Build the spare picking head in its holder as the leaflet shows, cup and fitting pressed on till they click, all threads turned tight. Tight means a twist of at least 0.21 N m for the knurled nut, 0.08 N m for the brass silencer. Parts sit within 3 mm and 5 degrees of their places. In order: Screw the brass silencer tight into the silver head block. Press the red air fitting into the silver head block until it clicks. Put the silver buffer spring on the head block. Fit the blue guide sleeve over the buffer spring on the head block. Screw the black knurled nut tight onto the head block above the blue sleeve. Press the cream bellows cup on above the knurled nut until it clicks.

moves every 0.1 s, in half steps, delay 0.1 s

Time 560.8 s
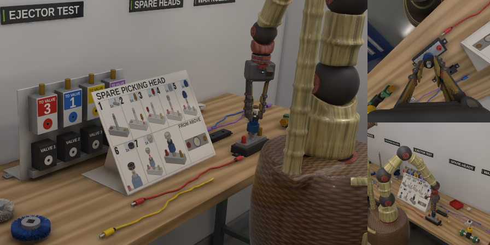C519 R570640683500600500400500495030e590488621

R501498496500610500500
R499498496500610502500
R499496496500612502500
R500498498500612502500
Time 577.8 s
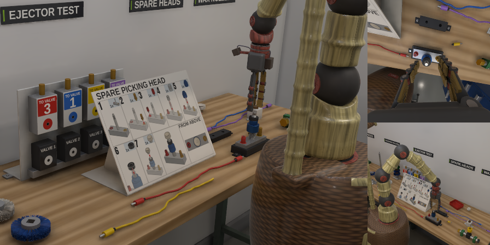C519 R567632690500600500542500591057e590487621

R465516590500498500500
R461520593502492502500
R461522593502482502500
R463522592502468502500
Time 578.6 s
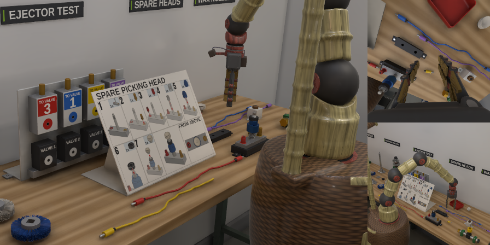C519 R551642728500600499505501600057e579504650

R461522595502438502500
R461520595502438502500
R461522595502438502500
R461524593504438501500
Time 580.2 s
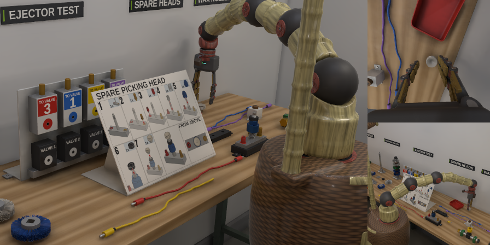C519 R531658777499600500410500544057e566552684

hold
hold
R499496494
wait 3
R496508503
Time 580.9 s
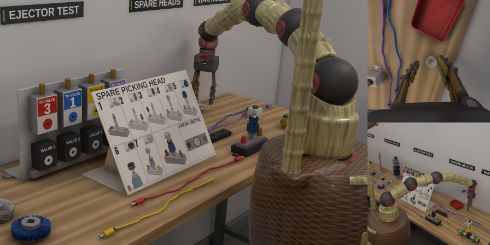C519 R531658777499600500410500544057e566552683

R491522509
R493532507
R496530503
R500520498
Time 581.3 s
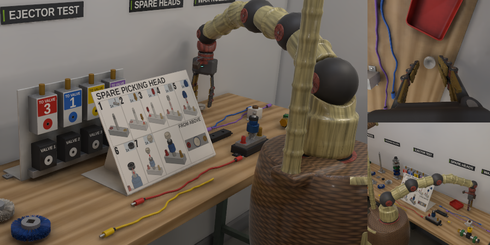C519 R530662779500600499410500544057e565558685

R499508496
hold
hold
hold
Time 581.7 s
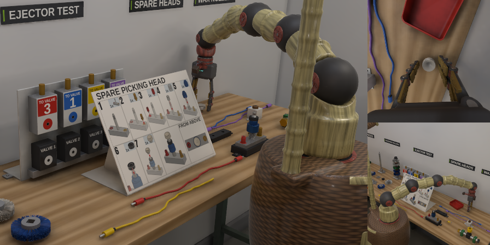C519 R530666779499600500410500544057e565560686

R502496498500500500460
R501496496500500500460
R501496496500500500460
hold
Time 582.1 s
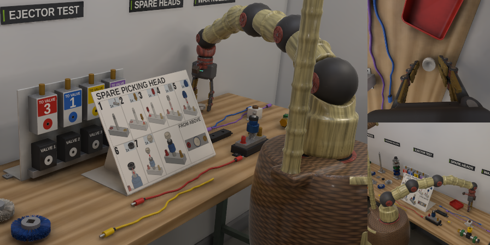C519 R530666779499600499410500544057e565561686

hold
R501496496502500500460
R501496496502500500460
R499496494500500500460
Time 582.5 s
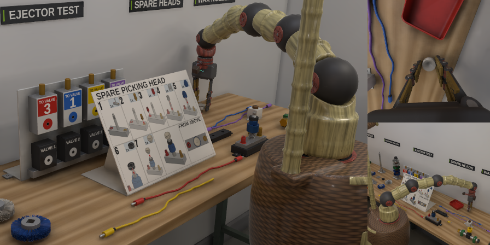C519 R530666779500600500410500544035e565560686

hold
hold
hold
hold
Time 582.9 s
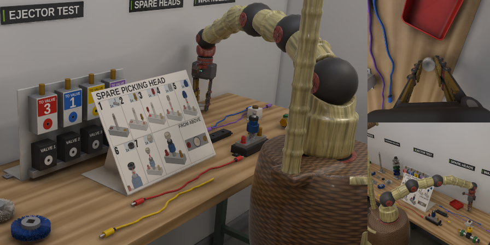C519 R530666779500600500410500544035e565561686

R501486494500498500500
R505470491500496500500
R510454474500494500500
R521448448500492500500
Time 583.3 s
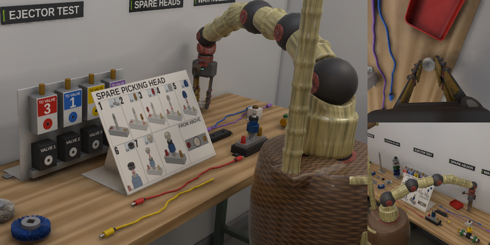C519 R530662778499600500409500542034e565558685

R529448425500492500500
R538452412500492500500
R540458403500490498500
R540464401498490498500
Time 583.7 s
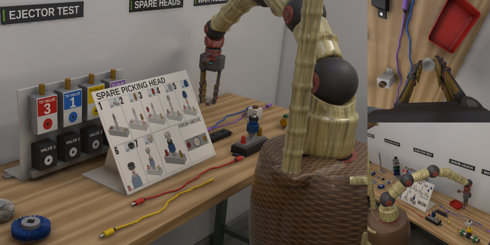C519 R537653762499600501407499536034e569535676

R540466401498490498500
R542468401498490498500
R542466401498490498500
R540464401496490501500
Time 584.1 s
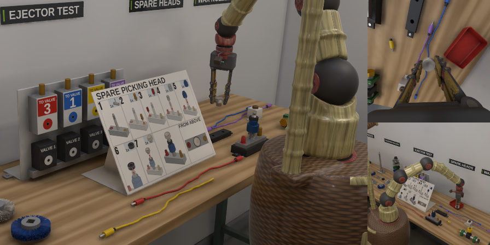C519 R547645739499600501404499528034e576512658

R540466401496490501500
R542466401498490498500
R542466401498490498500
R542466401498490498500
